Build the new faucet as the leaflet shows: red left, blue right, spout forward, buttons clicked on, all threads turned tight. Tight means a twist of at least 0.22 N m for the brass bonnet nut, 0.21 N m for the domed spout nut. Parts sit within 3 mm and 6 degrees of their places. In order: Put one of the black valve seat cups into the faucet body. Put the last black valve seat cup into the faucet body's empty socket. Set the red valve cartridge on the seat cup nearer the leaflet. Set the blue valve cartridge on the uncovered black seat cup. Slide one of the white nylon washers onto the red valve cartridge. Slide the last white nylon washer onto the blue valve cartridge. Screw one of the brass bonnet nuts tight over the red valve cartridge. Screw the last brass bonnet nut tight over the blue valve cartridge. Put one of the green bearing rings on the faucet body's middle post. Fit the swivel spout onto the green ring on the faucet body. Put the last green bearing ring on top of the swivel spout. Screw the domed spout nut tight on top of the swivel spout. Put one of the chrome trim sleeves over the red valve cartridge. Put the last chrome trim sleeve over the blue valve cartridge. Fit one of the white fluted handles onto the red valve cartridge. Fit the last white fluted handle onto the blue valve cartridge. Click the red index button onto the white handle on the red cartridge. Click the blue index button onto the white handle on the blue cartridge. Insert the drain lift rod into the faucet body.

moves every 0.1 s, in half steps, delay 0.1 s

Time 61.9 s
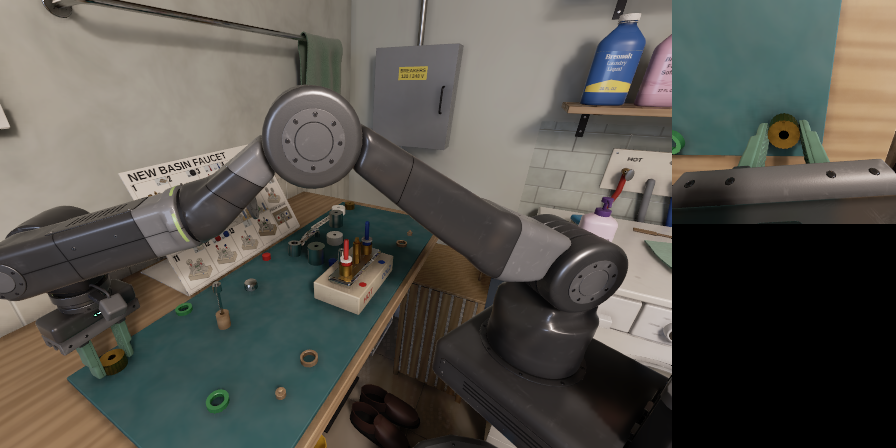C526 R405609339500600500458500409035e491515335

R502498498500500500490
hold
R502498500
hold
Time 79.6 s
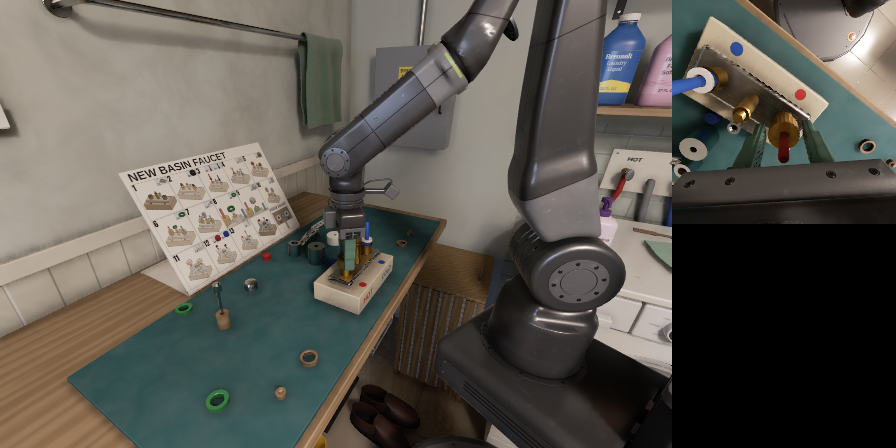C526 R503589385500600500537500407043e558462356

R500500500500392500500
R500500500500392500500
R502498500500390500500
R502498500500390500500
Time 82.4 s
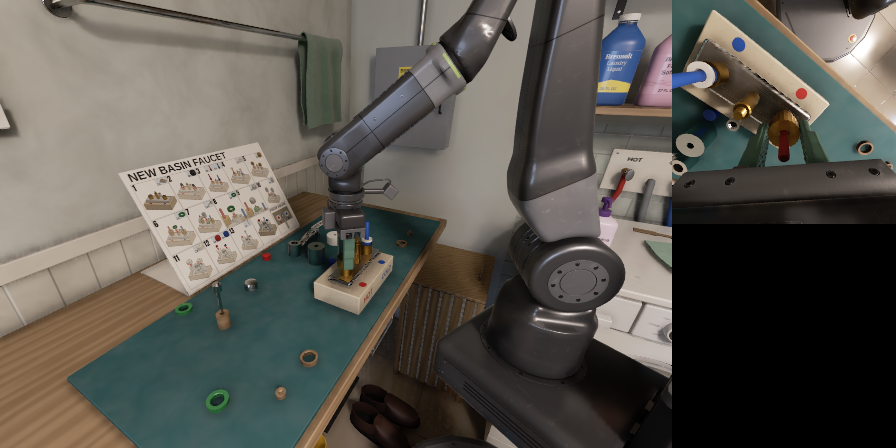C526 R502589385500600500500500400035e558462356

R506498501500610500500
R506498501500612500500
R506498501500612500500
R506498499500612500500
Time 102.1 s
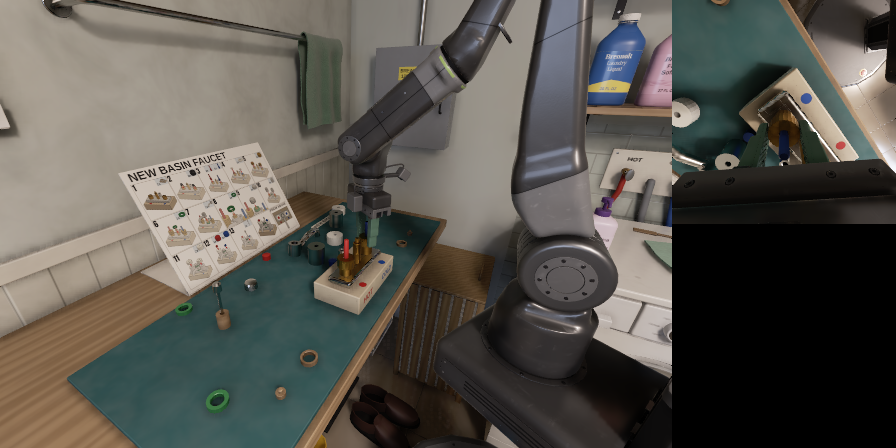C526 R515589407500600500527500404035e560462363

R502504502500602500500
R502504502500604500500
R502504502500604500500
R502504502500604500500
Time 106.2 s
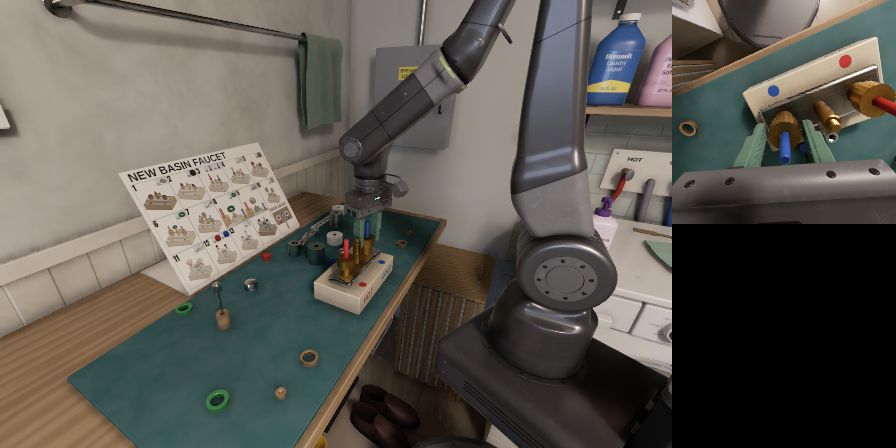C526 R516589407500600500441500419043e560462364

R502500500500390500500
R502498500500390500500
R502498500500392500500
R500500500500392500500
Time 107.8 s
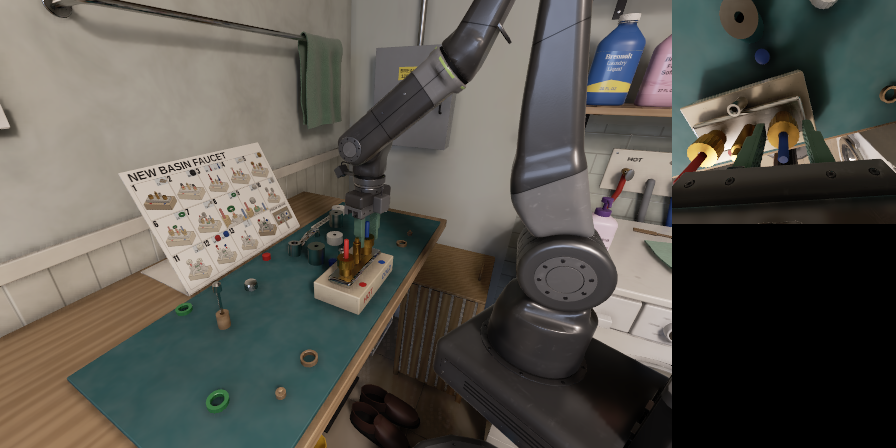C526 R515589407500600500565500576035e560462363

R502500500500528500490
R502500500500562500490
R502500500500594500490
R502500500500606500500
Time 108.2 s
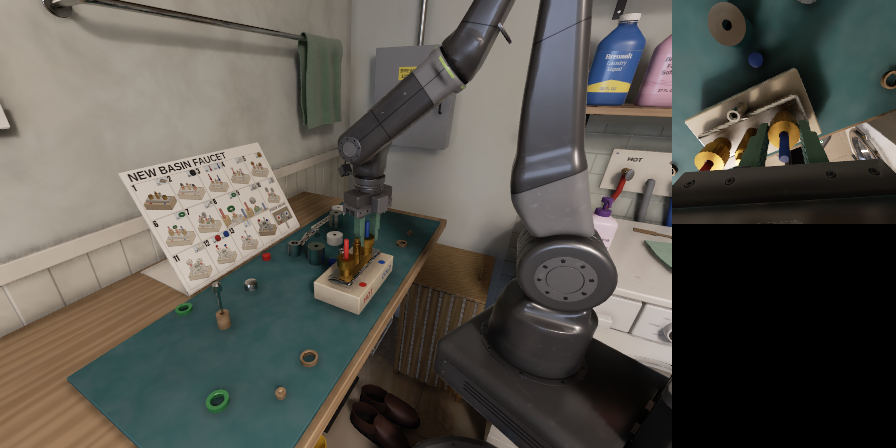C526 R515589407500600500587500550035e560462363

R502500500500608500500
R502500500500610500500
R502500500500610500500
R502500500500610500500
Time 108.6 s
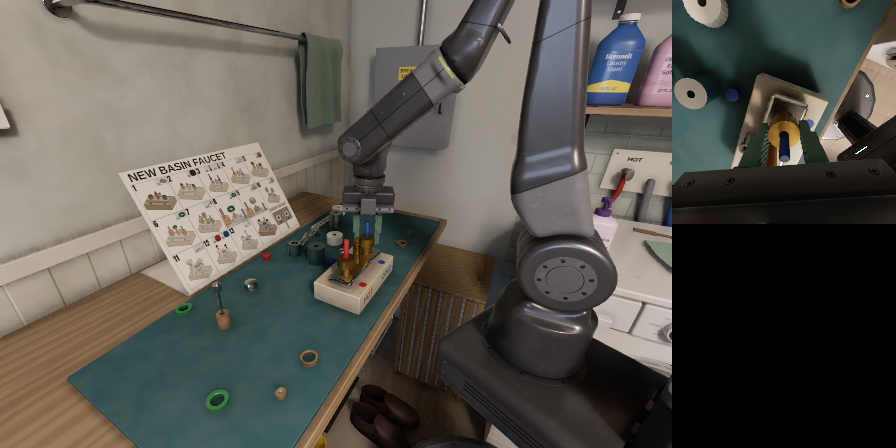C526 R515589407500600500596500470035e560462364

R502500500500610500500
R502500500500610500500
R502500500500608500500
R502500500500608500500
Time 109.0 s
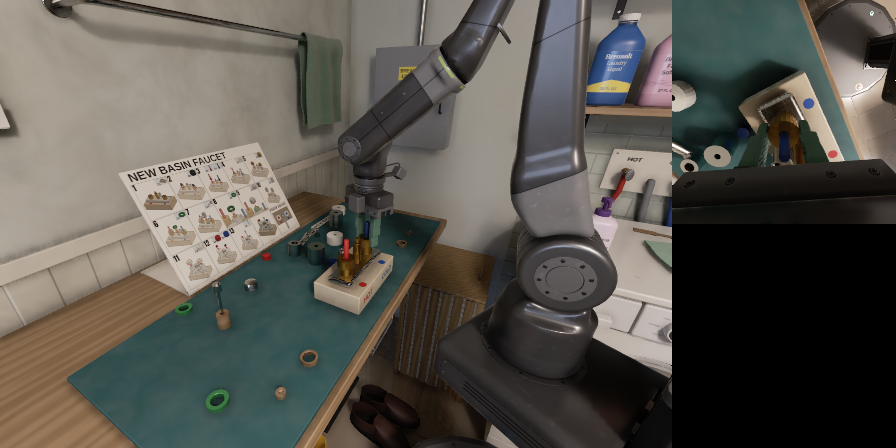C526 R515589407500600500543500410035e560462364

R502500500500610500500
R502500500500610500500
R502500500500610500500
R502500500500610500500
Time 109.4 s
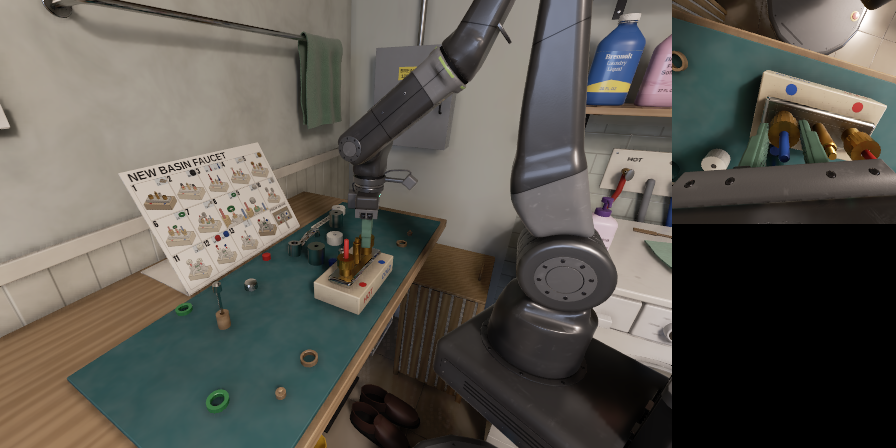C526 R515589407500600500462500407035e560462364

R502500500500610500500
R502500500500610500500
R502500500500610500500
R502500500500608500500
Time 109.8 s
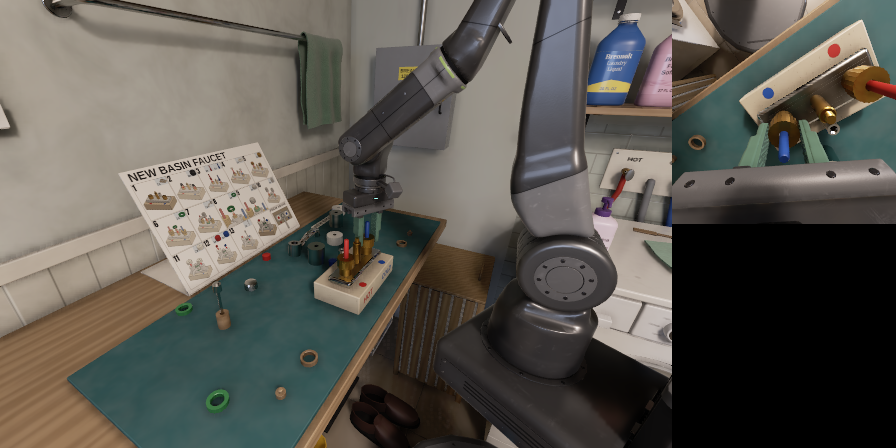C526 R515589407500600500406500466035e560462363

R502500500500608500500
R502500500500610500500
R502500500500610500500
R502500500500610500500
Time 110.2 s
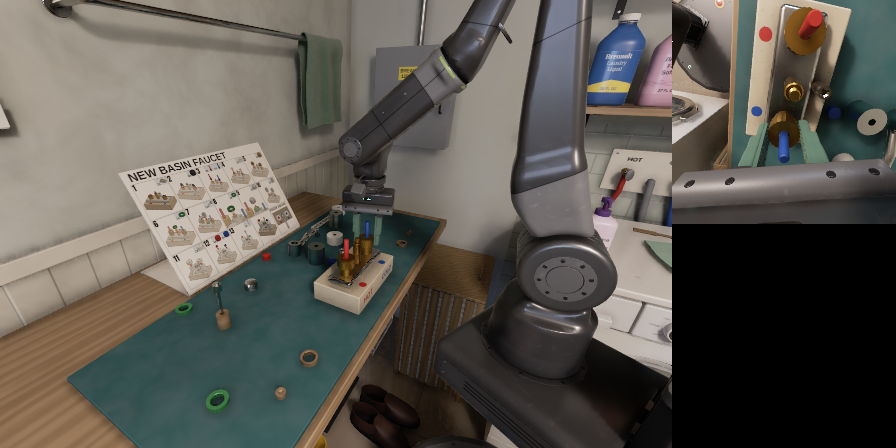C526 R515589407500600500411500546035e560462363

R502500500500610500500
R502500500500610500500
R502500500500610500500
R502500500498610500500
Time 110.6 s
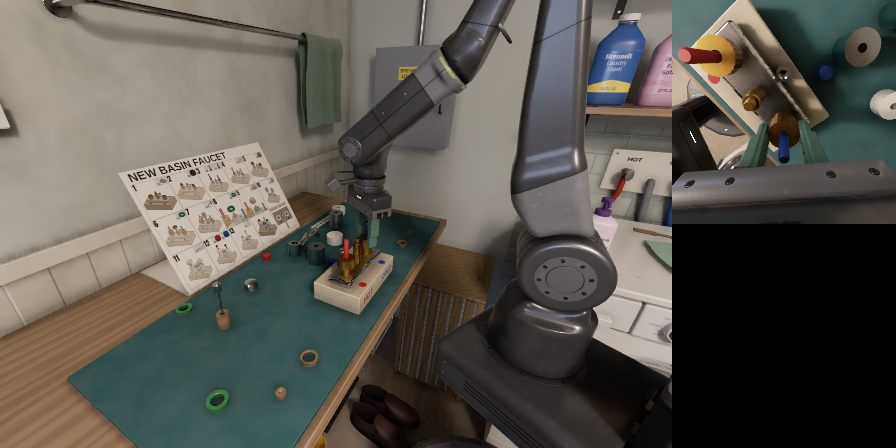C526 R515589407500600500474500596035e560462363

R502500500498602500500
R502500500500562500500
R502500500500522500500
hold
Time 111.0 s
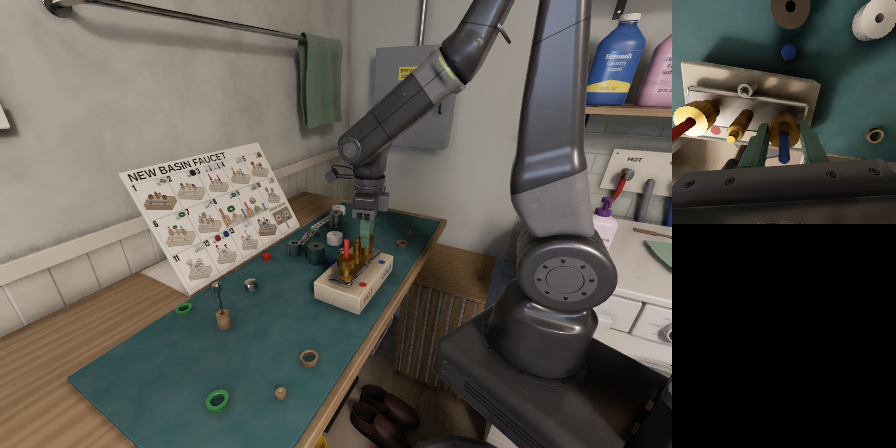C526 R515589407500600500531500595035e560462364

hold
R502500500500498500510
R502500500500494500509
R502500500500486500500
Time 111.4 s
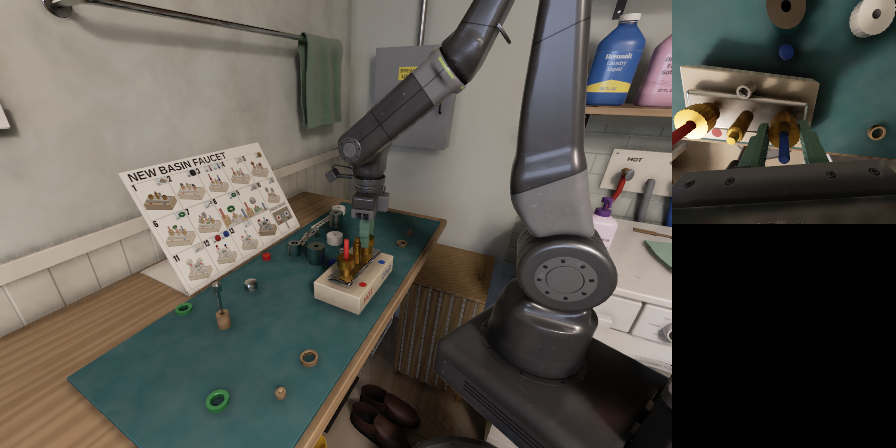C526 R515589407500600500530500595035e560462364

R502500500500472500500
R502500500500438500500
R502500500500408500500
R500498500500394500500
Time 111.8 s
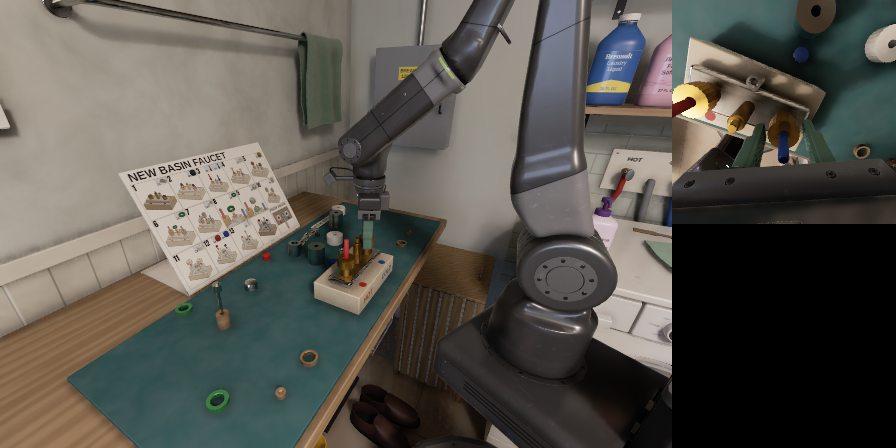C526 R516589407500600500487500599044e560462364

R500498500500390500500
R500500500500390500500
R502500500500390500500
R502498500498390500500
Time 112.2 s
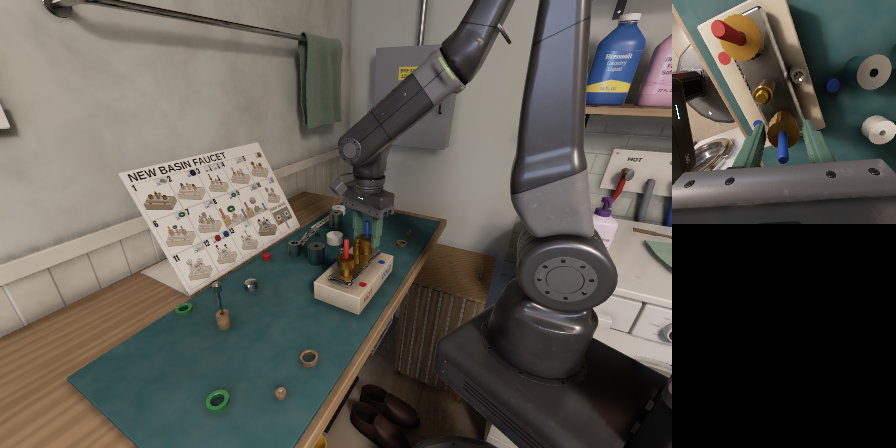C526 R515589407500600501418500557044e560462364

R502498498498392500500
R500500498500392500500
R502500500500390500500
R502500500500390500500
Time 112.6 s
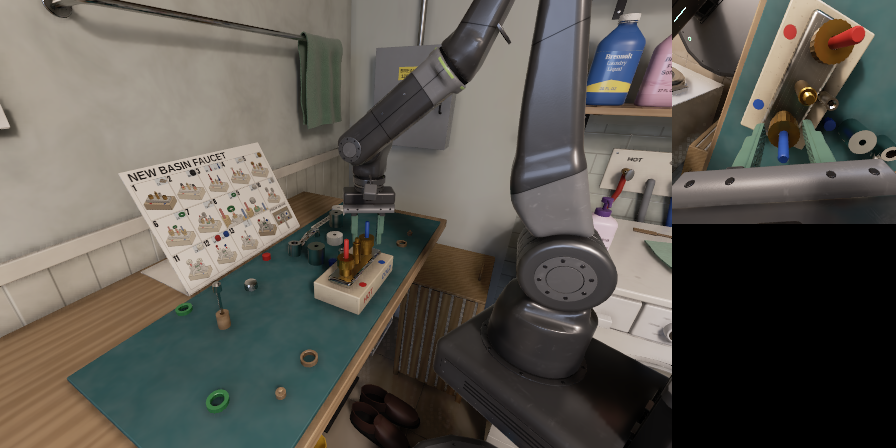C526 R515589407500600500402500478044e560462364

R502500500500390500500
R500500498500390500500
R500498500500392500500
R502498500500392500500
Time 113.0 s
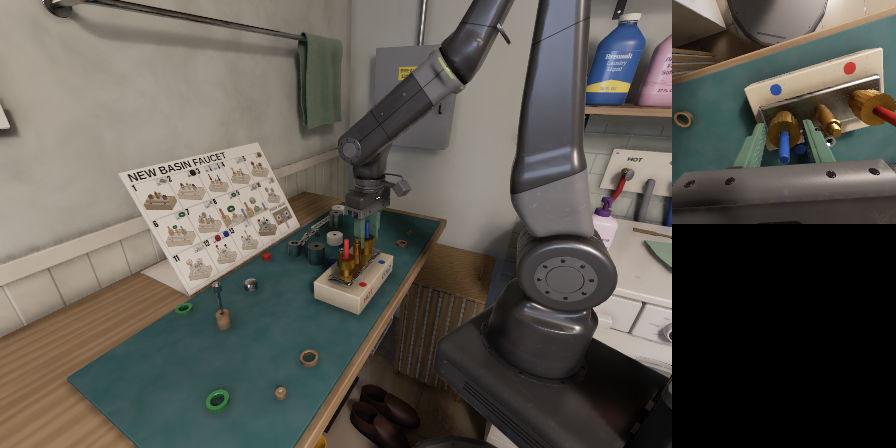C526 R515589407500600500450500413044e560462364

R502500500500390500500
R502500500500390500500
R500500500500390500500
R500498498500392500500
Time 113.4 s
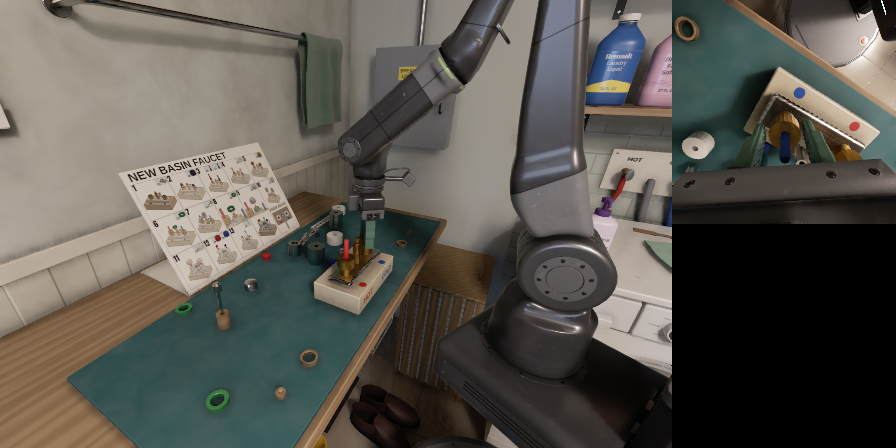C526 R515589407500600500530500405044e560462364

R502498498500392500500
R502500500500390500500
R502500500500390500500
R500500500500390500500
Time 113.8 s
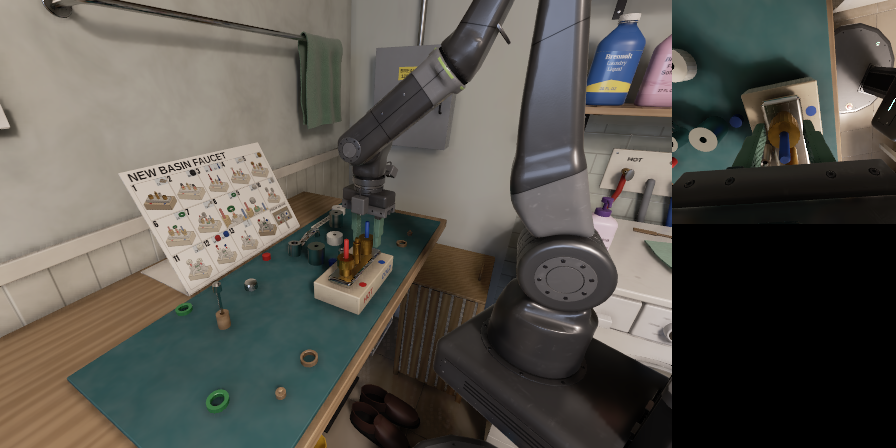C526 R515589407500600500591500458044e560462364

R502498500500392502500
R502498500500392502500
R502500500500390500500
R500500498500390500500
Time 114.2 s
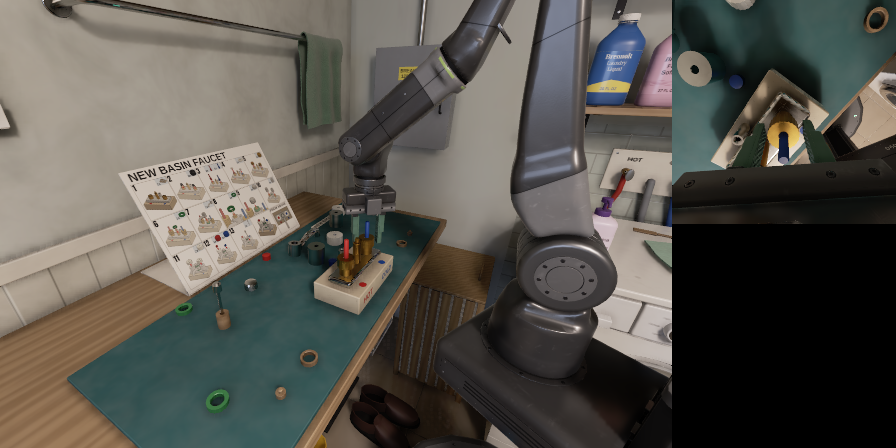C526 R516589407500600500592500538044e560462364

R500498498500398500460
R502498500500438500460
R502500500500484500460
R502500500500512500500
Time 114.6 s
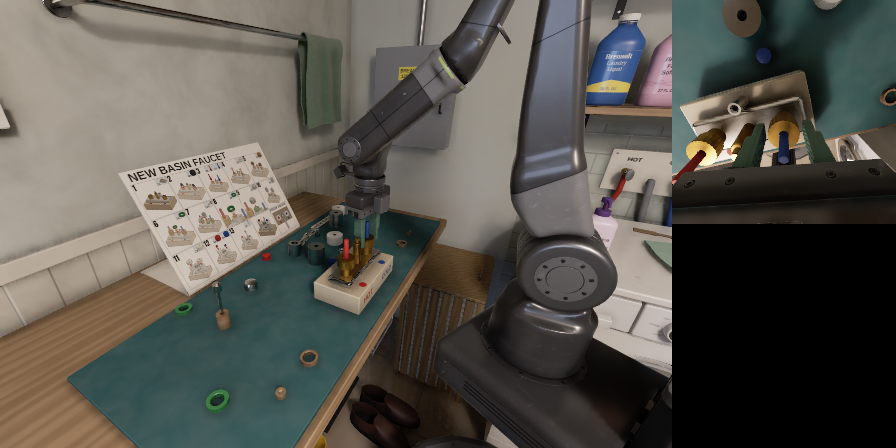C526 R515589407500600500565500576035e560462364

R502500500500528500490
R502500500500560500490
R502500500500592500490
R502500500500608500500
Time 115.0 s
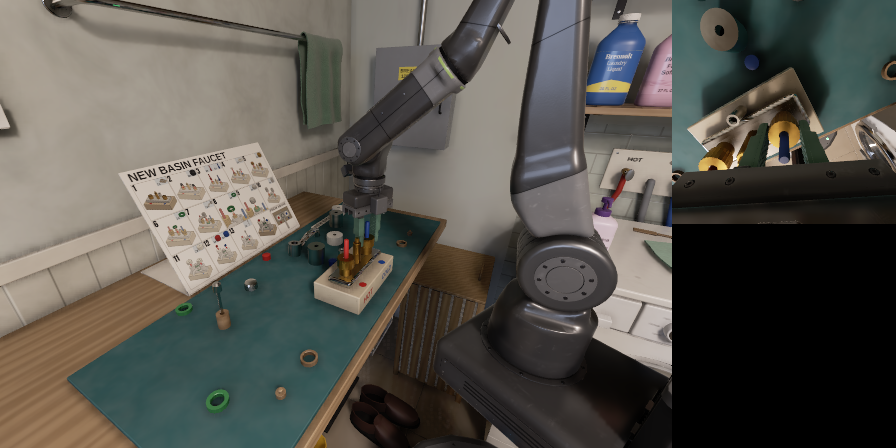C526 R515589407500600500586500550034e560462364

R502500500500610500500
R502500500500610500500
R502500500500610500500
R502500500500610500500
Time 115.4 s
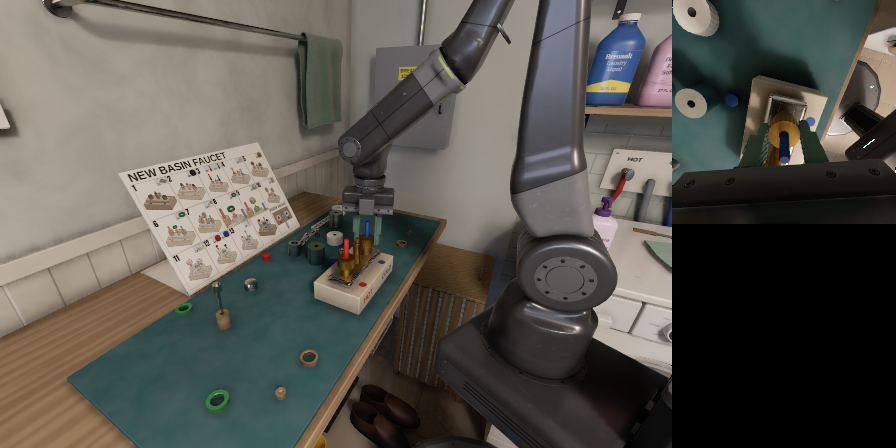C526 R515589407500600500592500460034e560462364

R502500500500610500500
R502500500500608500500
R502500500500608500500
R502500500500610500500
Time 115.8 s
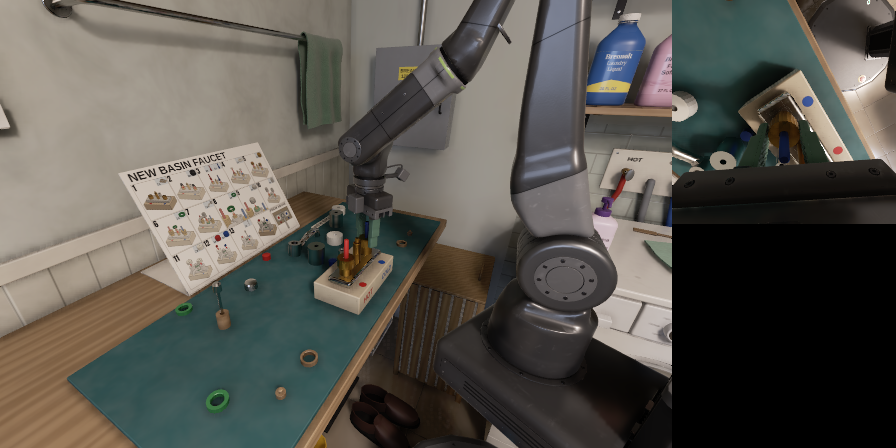C526 R515589407500600500533500406034e560462364

R502500500500610500500
R502500500500610500500
R502500500500610500500
R502500500500610500500
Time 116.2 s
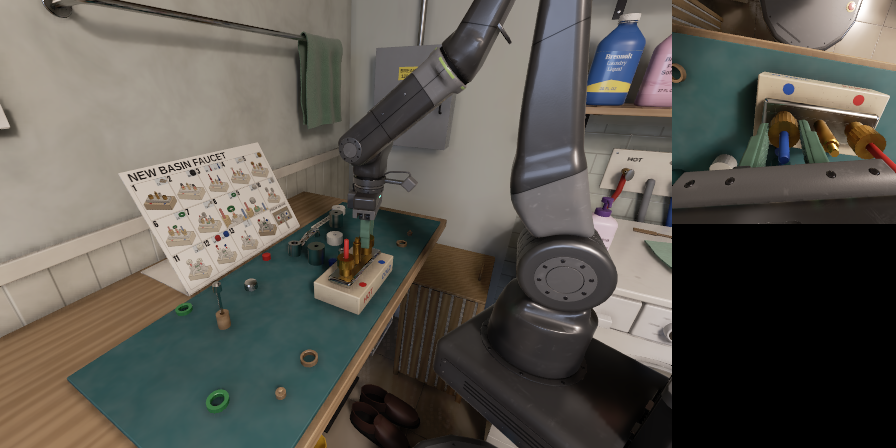C526 R515589407500600500453500412034e560462364

R502500500500610500500
R502500500500610500500
R502500500500608500500
R502500500500608500500
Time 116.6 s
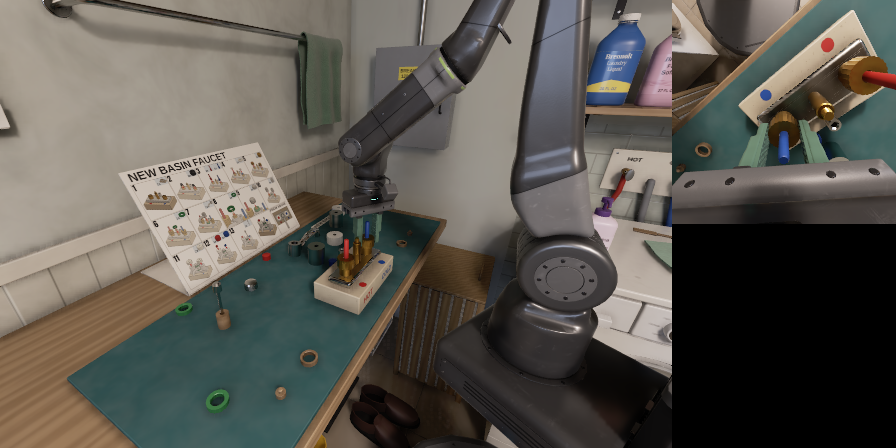C526 R515589407500600500403500475034e560462364

R502500500500610500500
R502500500500610500500
R502500500500610500500
R502500500500610500500
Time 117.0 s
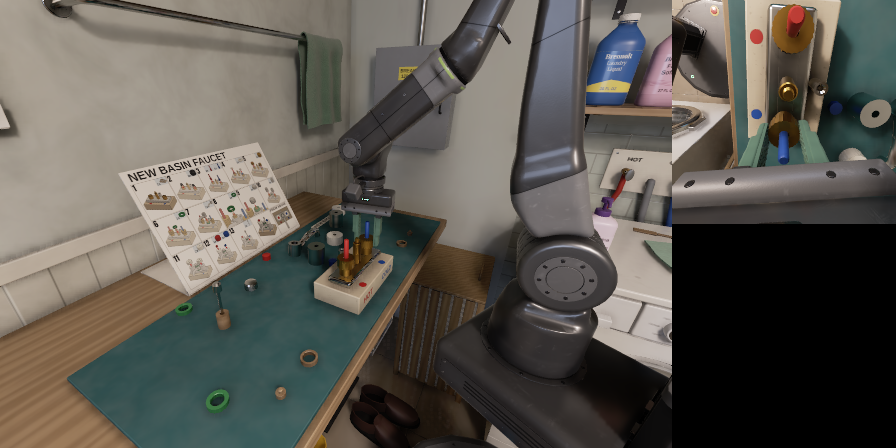C526 R515589407500600500416500555034e560462364

R502500500500610500500
R502500500500610500500
R502500500500610500500
R502500500500608500500
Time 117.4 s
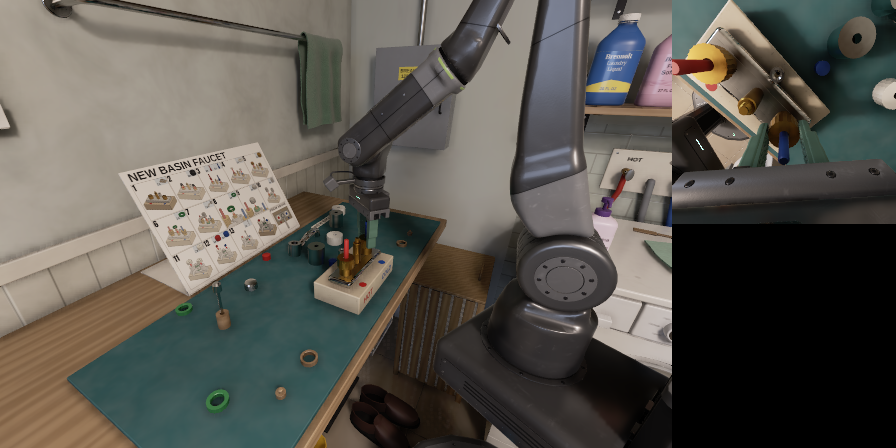C526 R515589407500600500484500599034e560462364

R502500500500602500500
R502500500500564500500
R502500500500522500500
hold
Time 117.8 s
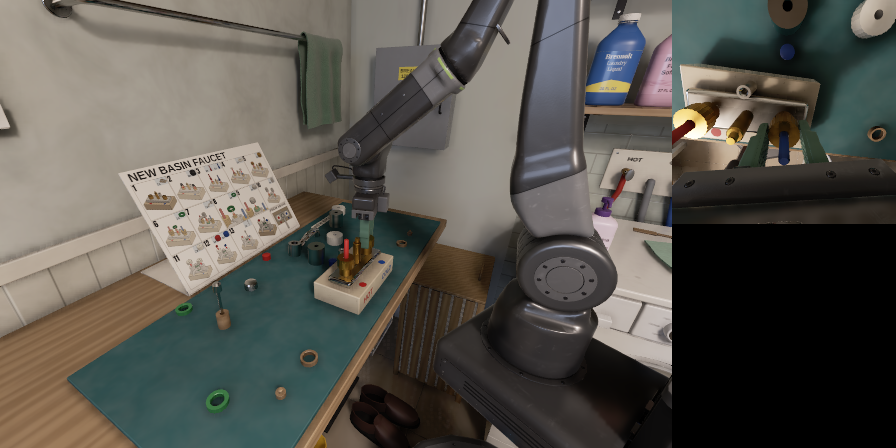C526 R515589407500600500532500595034e560462364

hold
R502500500500498500510
R502500500500494500509
R502500500500486500500
R502500500500472500500
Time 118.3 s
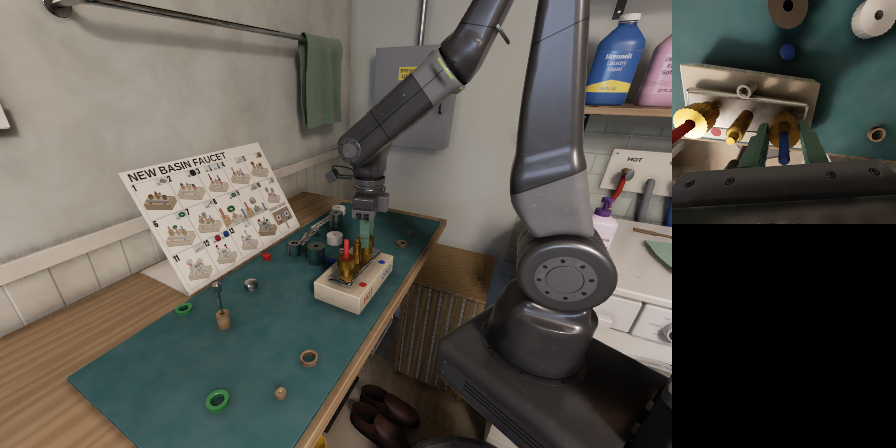C526 R515589407500600500527500596034e560462364

R502500500500442500500
R502500500500414500500
R500498500500402500500
R500498500500398500500
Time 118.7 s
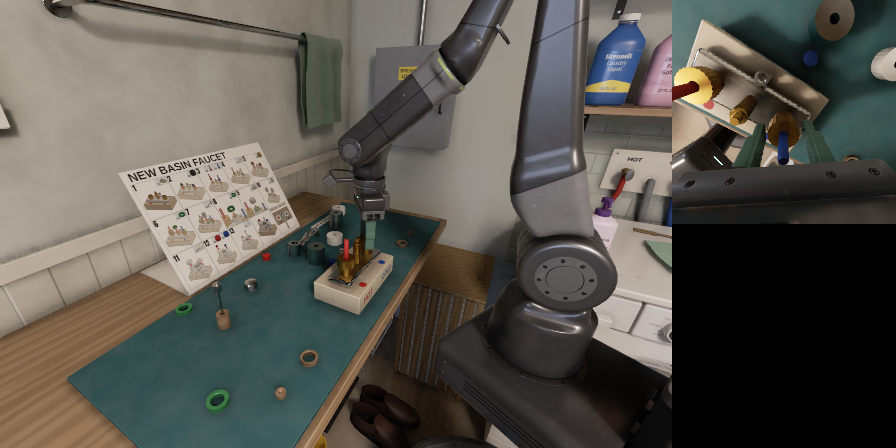C526 R515590407500600500471500596043e560462364

R502500500500398500500
R502500500500398500500
R500500500500398500500
R500498500500398500500
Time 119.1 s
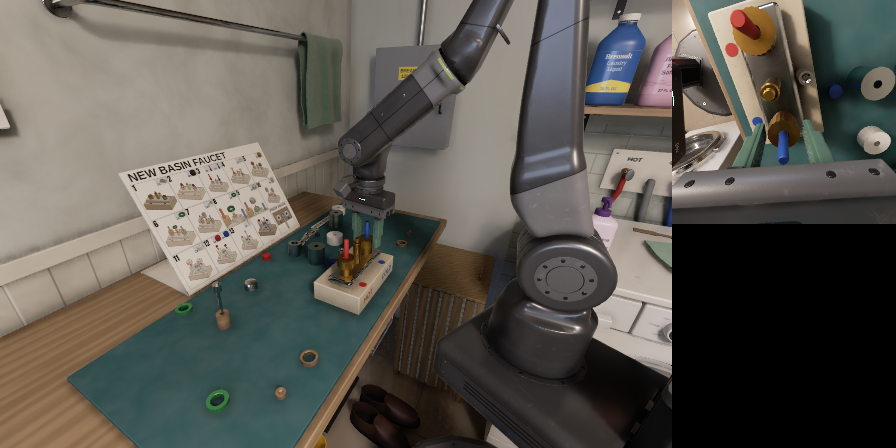C526 R515590407500600500412500548043e560462364

R502498498500398500500
R502500498498398500500
R502500500498400500500
R500500500500400500500
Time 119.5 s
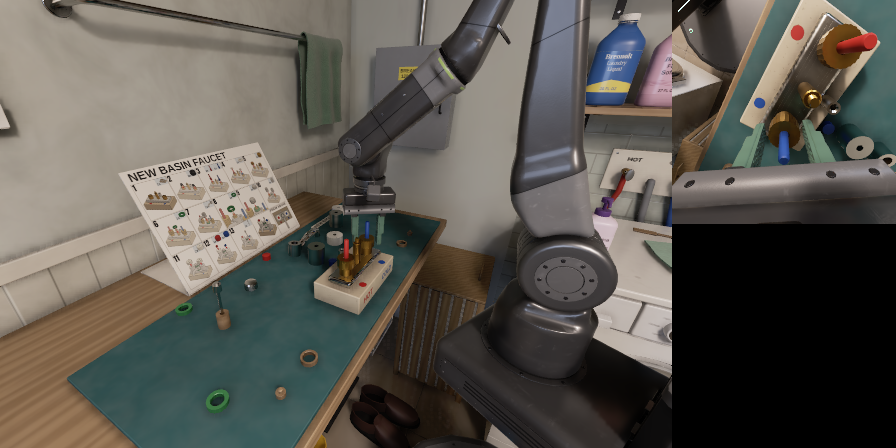C526 R515590407500600500404500473043e560462364

R500498500500398500500
R502498500500398500500
R502500500500398500500
R502500498500398500500
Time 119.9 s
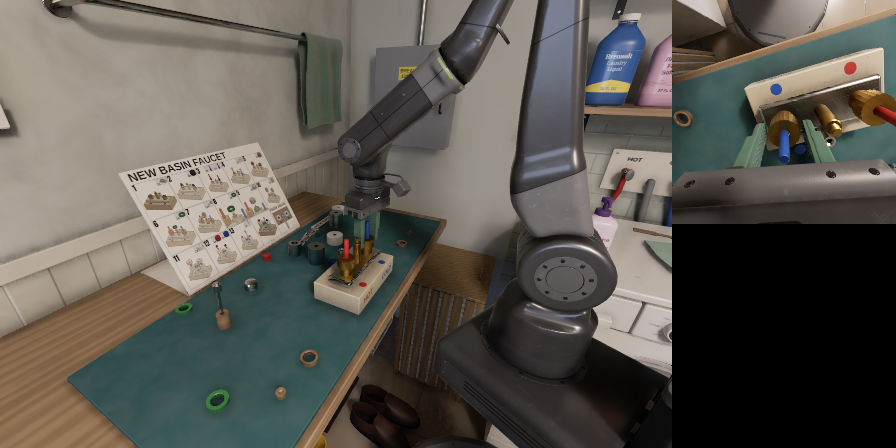C526 R515590407500600500450500414043e560462364

R502500498500398500500
R502500500500398500500
R500498500500398500500
R500498500500400500500
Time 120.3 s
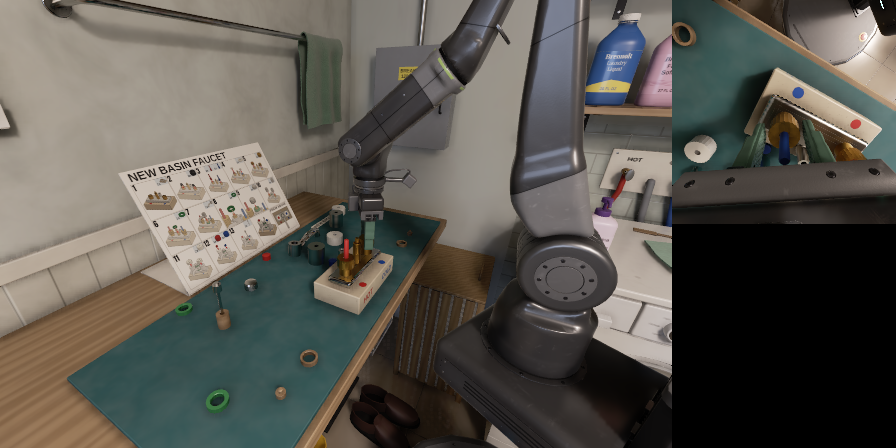C526 R515590407500600500524500403043e560462364

R502500500500400500500
R502500500500398500500
R502500500500398500500
R500498500500398500500
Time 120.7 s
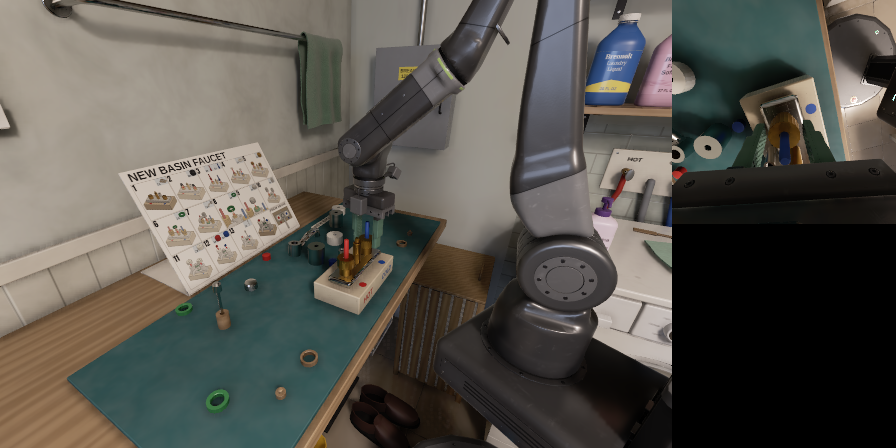C526 R515590407500600500585500447043e560462364

R500498498500398500500
R502500498500406500460
R502500500500444500460
R502500500500486502460
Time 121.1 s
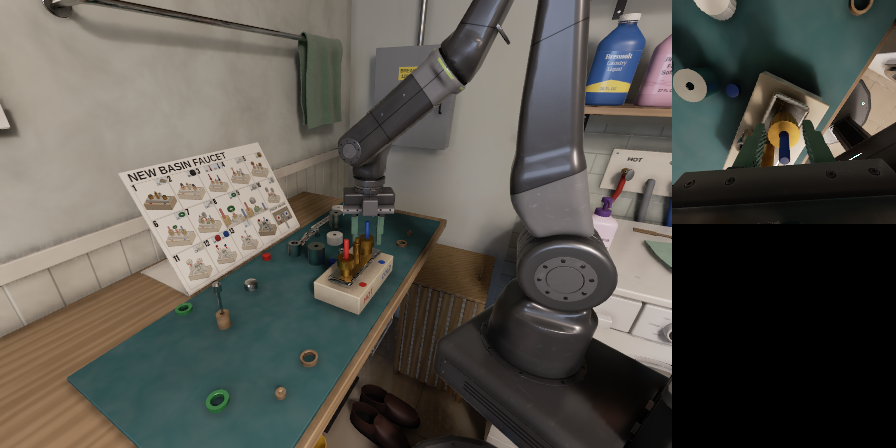C526 R515590407501600500600499507043e560462364

R500498500500510502500
R502498500500528500462
R502498500500560500500
R502498500500592500500
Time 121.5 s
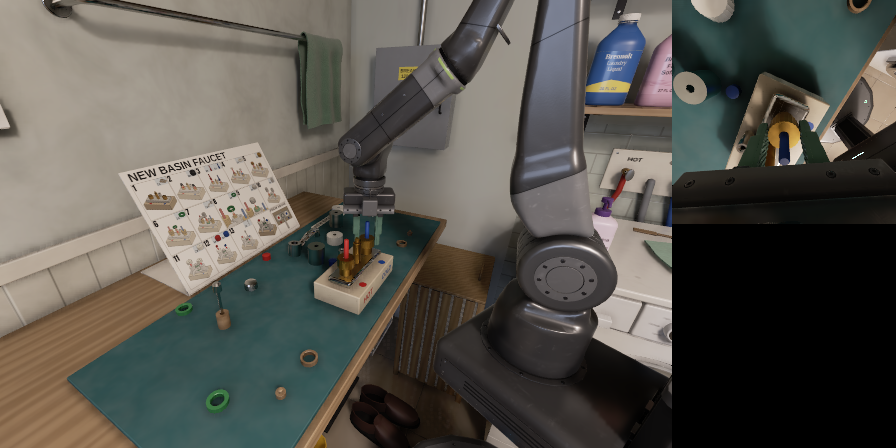C526 R515590407500600500599500483035e560462364

R502498500500606500500
R500498500500608500500
R500498500500608500500
R500498500500608500500
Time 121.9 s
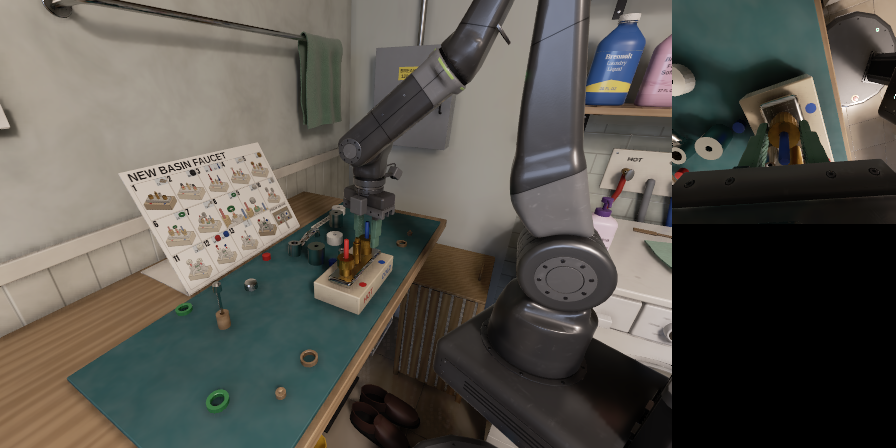C526 R516590407500600500556500417035e560462364

R500498500500610500500
R500498500500610500500
R500498500500608500500
R500498500500608500500
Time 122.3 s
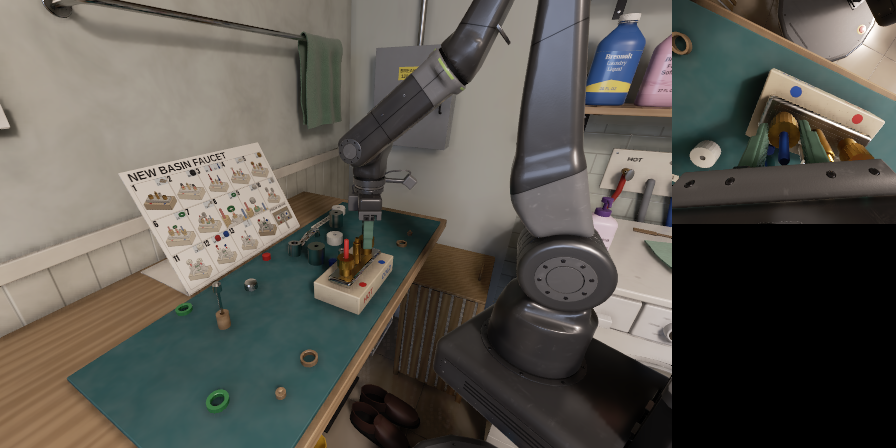C526 R516590407500600500477500403035e560462364

R500498500500608500500
R500498500500608500500
R500498502500608500500
R500498502500602500500
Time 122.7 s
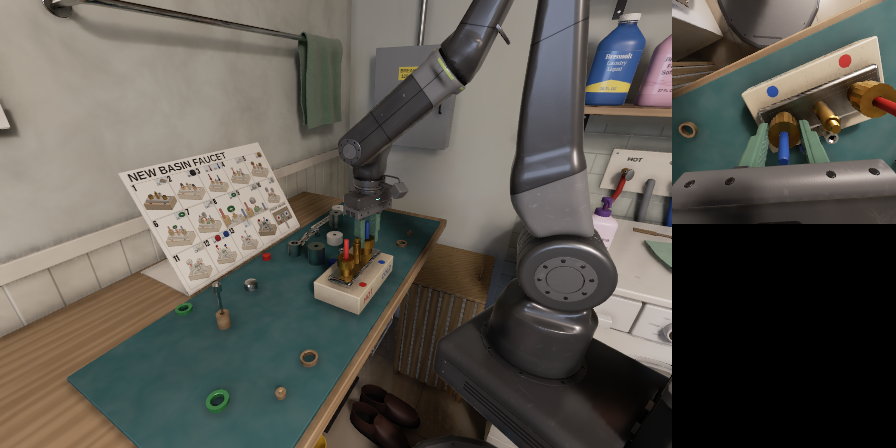C526 R515590407500600500414500449035e560462364

R502498502500566500500
hold
R502500498
hold
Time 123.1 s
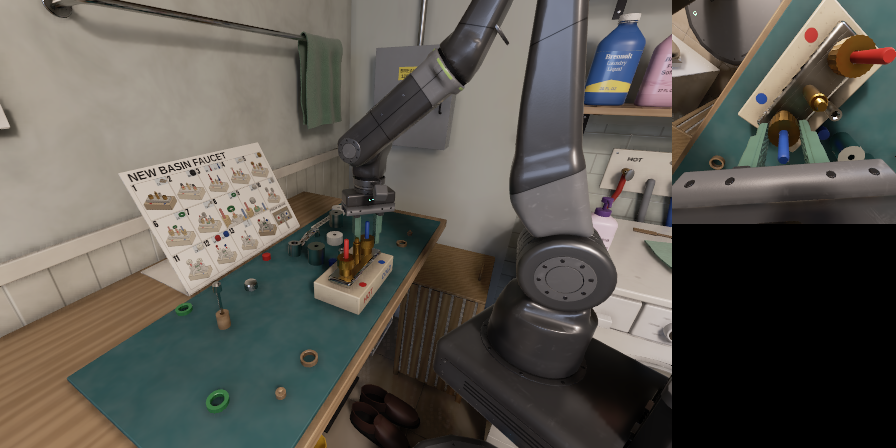C526 R515590407500600500403500476035e560462364

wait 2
R502500498500534500500
R502500498500562500500
R502500500500546500500
R502500502500520500500
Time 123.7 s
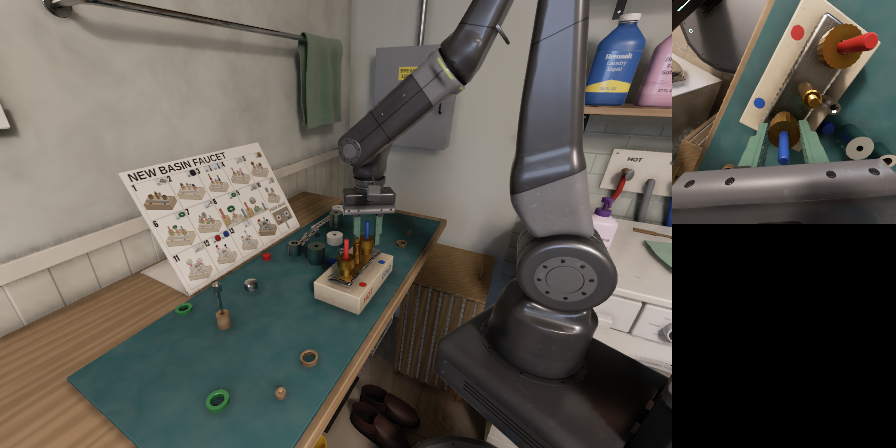C526 R515590407500600500400500501035e560462364

R502500500
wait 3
R502500500500504500510
R502500500500502500508
hold
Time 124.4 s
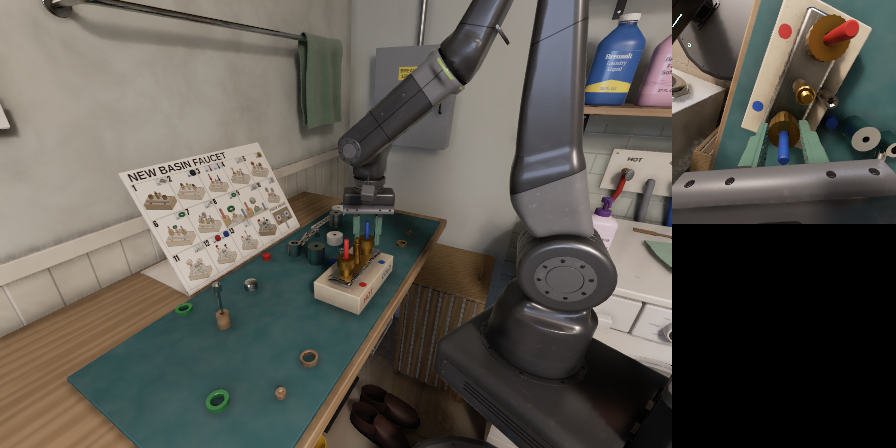C526 R515590407500600500400500505035e560462364

hold
R500498500
hold
hold
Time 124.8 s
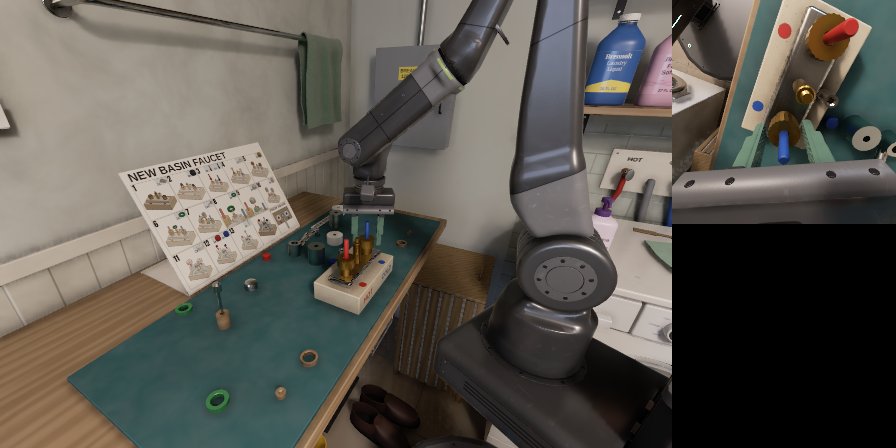C526 R515590407500600500400500506043e560462364

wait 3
R502478500
R502454500
R502440498
R498440498
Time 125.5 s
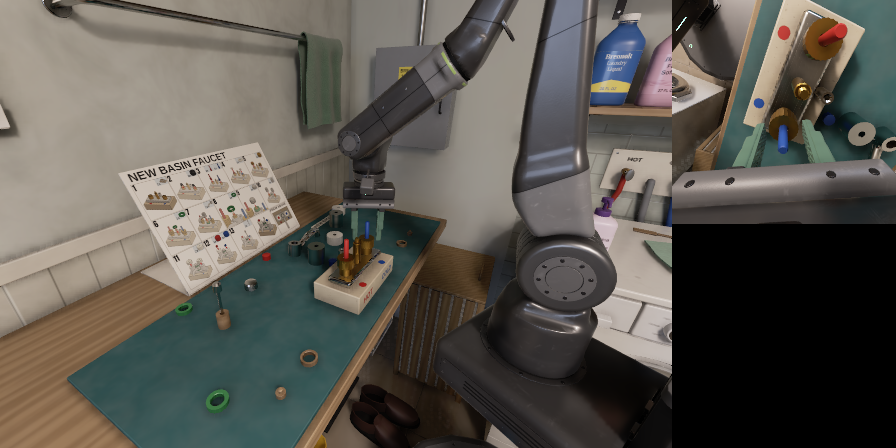C526 R515583407500600500400500506043e566461361

R483446492
R461456486500496500500
R434474476500494500500
R412490470500492500500
